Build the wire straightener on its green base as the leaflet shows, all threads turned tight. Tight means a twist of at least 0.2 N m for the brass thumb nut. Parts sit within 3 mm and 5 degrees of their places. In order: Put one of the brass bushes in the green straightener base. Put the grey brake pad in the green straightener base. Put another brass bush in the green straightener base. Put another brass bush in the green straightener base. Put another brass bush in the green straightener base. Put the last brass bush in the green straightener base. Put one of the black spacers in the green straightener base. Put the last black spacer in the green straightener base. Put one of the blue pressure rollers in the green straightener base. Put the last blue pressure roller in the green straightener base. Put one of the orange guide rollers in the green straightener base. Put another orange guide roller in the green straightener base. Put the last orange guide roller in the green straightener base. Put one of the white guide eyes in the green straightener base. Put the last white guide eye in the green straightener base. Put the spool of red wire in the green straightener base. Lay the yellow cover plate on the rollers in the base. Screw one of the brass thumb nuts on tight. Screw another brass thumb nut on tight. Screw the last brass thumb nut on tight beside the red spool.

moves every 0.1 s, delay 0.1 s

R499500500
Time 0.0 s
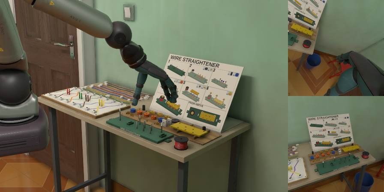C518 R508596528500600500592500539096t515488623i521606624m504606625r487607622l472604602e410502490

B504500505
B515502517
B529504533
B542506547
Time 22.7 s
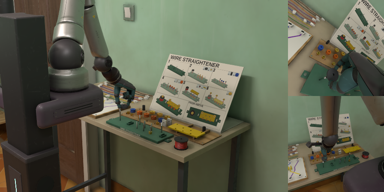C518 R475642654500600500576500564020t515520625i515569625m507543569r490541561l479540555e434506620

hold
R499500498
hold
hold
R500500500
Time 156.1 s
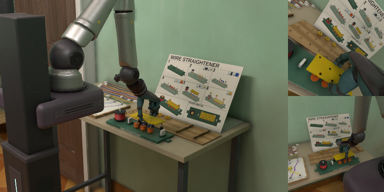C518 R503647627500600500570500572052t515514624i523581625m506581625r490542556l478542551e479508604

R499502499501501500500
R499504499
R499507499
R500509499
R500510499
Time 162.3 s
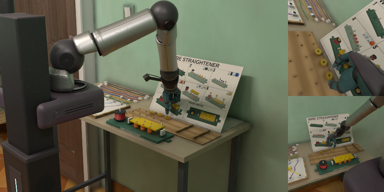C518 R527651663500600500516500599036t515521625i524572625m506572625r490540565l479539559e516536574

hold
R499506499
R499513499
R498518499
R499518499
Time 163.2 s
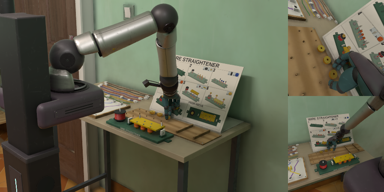C518 R526658663500600500516500599036t515521625i524572625m506572625r490540565l479539559e516540579

hold
hold
hold
Rt500506500i500496500m500496500
hold
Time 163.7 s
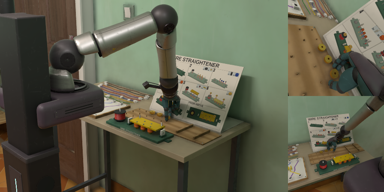C518 R526659663500600500516500599036t515521625i524572625m506572625r490540565l479539559e516540579

Rt500506500i500496500m500496500
Rt500505500i500496500m500496500
Rt500505500i500496500m500496500
Rt500505500i500495500m500496500
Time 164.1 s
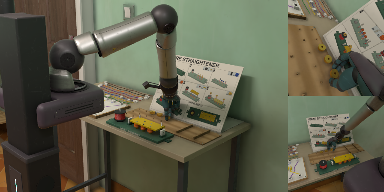C518 R526659663500600500516500599023t515528625i524566625m506566625r490540565l479539559e516540579

Rt500501499i500495500m500498500
Rt500503499i500499500m500499500
Rt500508498i499499499m500498499
Rt501513497i499497499m500496499r500500497l500500497
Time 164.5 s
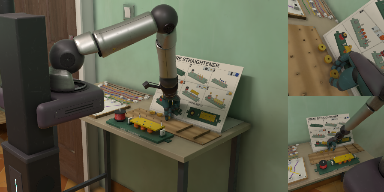C518 R526659663500600500516500599021t515528625i524564626m506565625r490540565l479539559e516540579

R499498500t501511498l501500497
R499494500m500495498r500500497
R499490499500498500500r500500497l501501498
R498488495500490500500l501500498
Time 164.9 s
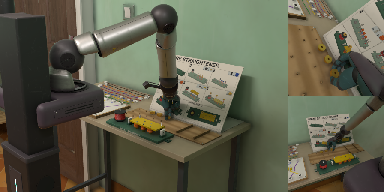C518 R526659663500600500516500599019t515531625i524564626m506565625r490540562l479539556e516540578

R498487490500482500500r500500497l500500498
R498486486501475500500i499495498r500501497l500500498
R499484483501469500500
R497484479501460500500t500510497r500501498l500501498
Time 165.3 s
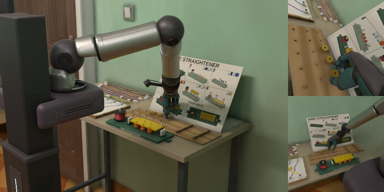C518 R525655660500600499497501600019t515530625i523564625m506565625r490540559l479540554e523556558

R496485475501451500500
R494486470501441501500t501511497m500495498r500501499
R493487467501434501500t501513496i500495499m500494498l500501499e500536503
R491487465501429501500r499501499e501525519
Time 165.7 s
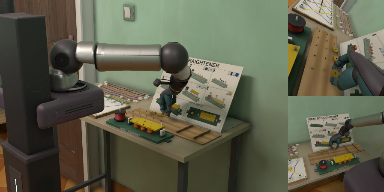C518 R525651652501600499447501585019t515530625i523564625m506565625r490541557l478541552e523572550

R491488464500427501500r499501499l500501499e501513528
R491489463500426501500i499494498m500493497r500501499
R492490463499425501500
R492491463499425501500e501489536
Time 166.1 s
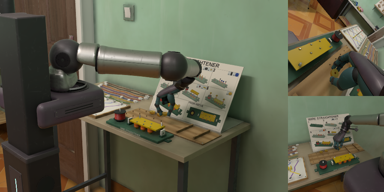C518 R522647641501600501402501522018t515531624i524564625m507565625r490542556l478542551e524575558

R492492463498425500500
R492493463498426500500e499471526
R492493463498426500500e498463519
R493496466498432500500e498467513
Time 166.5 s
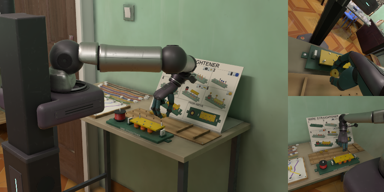C518 R520645629500600502417501444018t515531624i524563625m507565625r490542556l478542551e524567565

R494500470498440499500e498474506
R495501478498456499500e499485502
R497501487e499491502
R498500494499488500500
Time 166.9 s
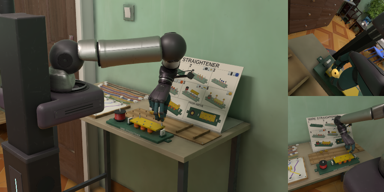C518 R518645621500600500464500407018t515531624i524563625m507565625r490542556l478542551e523561566

hold
hold
hold
R500500499
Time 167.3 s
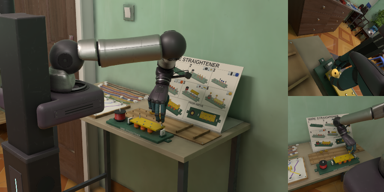C518 R518645620500600500471500404018t515531624i524563625m507565625r490542556l478542551e523561567

R501502499
R501505500
R500507500
R500509500
R499510499
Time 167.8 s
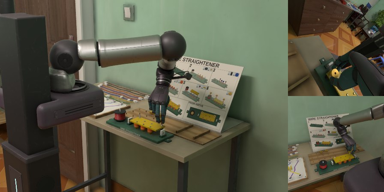C518 R519647620500600500470499404018t515531624i524563625m507565625r490542556l478542551e523562567

R499508499
hold
hold
R500500499
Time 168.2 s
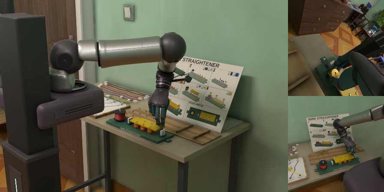C518 R519649620500600500471500404018t515531624i524563625m507565625r490542556l478542551e523563568

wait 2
R500500499500523500500e501508492
R500500498500546499500t502513496r499501500
R500500498500565500500e502517467
R500500498500572500500
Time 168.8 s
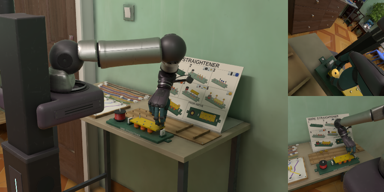C518 R519649620500600500446500416018t515530624i524563625m507565625r490543556l478542551e524565563

R500500498500575500500e499516447
R500500498500576500500
R500500498501577500500
R500500498501577501500e486503429
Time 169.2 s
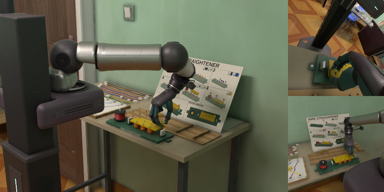C518 R519649619501600499402501481018t514531624i524563625m507565625r490543556l478542551e523568546

R500499498501577501500
R499499498501577501500t504512497i499496499e477491432
R499499498501577500500
R499499498501576500500
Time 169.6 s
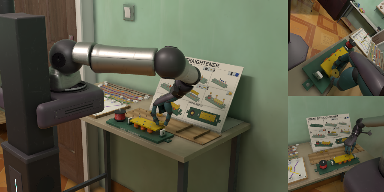C518 R519649619500600499420501560018t515531624i524564625m507566625r490543556l478542551e517566525

R498499498501569500500e481449475
R498500499502560500500
R497501499502554500500t501511497i499493498m499492497
R495501500502548500500
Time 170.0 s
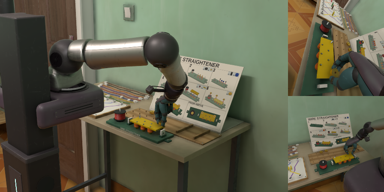C518 R519650619500600499481501598018t517532624i524565625m507565625r489543556l478542551e513546522

R496499500501545501500e485395614
R498497499501544500500e477416621
R501496499501546499500i499497500m500493498
R502496498500551498500
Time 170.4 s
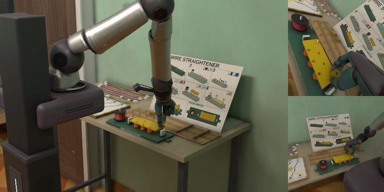C518 R517650620497600500530501595017t514531624i524561624m506566624r489543556l478542551e508518556

R502496498499556497500
R502497498498559497500
R501497498498559497500
R501497498498559498500
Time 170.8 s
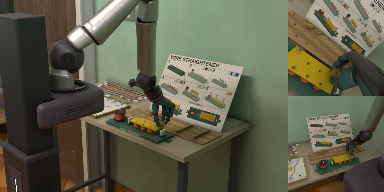C518 R518650620499600501583501556017t516531624i524562625m506565625r489543556l478542551e497512586

R501497497499556498500
R501497498499554499500e458499554
R500497498499552499500t499512497e468502539
R500497499500553499500e490506518
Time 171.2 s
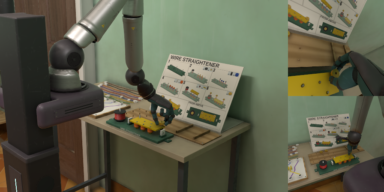C518 R518650620500600500600500500018t518531625i524562625m506564625r489543556l478542551e484511604

R500498499500555500500t497513496m500494498e509510503
R500498498500559501500
R499498498499566501500
R499498498499571502500
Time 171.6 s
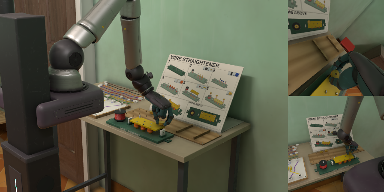C518 R519650620502600501586499448018t515529625i523561625m506564625r489543556l478542551e487515605

R498499498500574502500
R498499498500576502500
R498499498500576501500
R498499499500576501500e537529476
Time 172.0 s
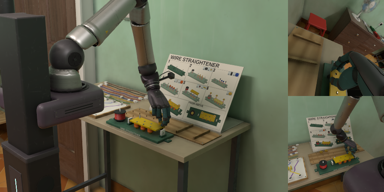C518 R519650620501600500512500401018t515530625i523561625m506565625r489543556l478542551e495523604

R499499499501576501500e546532457
R499498499501575501500e553536437
R499498498501575501500e552539422
R499498498501575501500e545539412
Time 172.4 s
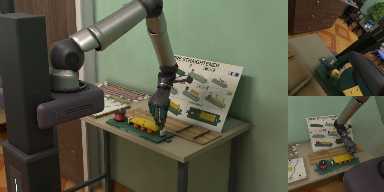C518 R519650620501600499443500418018t515530625i523562625m506565625r489543556l478542551e511534588

R500498498501576501500e536541404
R500498499501576500500e525541399
R499498499501576500500e514542396
R499498499501576500500e502540396
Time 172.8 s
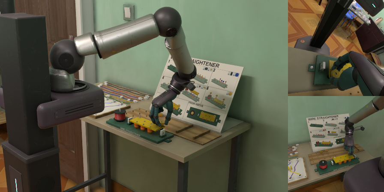C518 R519650619500600499401500486018t515531625i523562625m506565625r489543556l478542551e521546558

R500498499501576500500e491533402
R500497500501576500500e482515415
R500497500501576500500
R500497500501576500500e477472458
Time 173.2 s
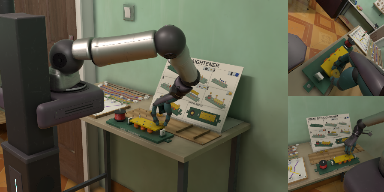C518 R518650619500600499423501564018t515531624i524563625m506566625r489543556l478542551e517553530

R499498500501575500500
R498499501501573500500
R497499501501572500500
R499497500501564499500
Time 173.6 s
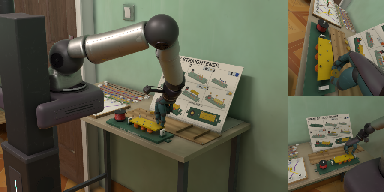C518 R518650619499600499494501600018t515531624i523562625m506565625r489543556l478542551e512532534

R502496498501544498500
Rt504513496i500498499
R503497497500510498500
hold
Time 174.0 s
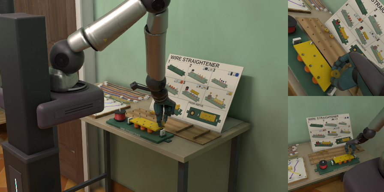C518 R518650619499600501539500592018t515531624i524562625m506566625r489543556l478542551e508519553

R501498498t500511497m500492497
hold
hold
Rt499506498i499497499m500495498
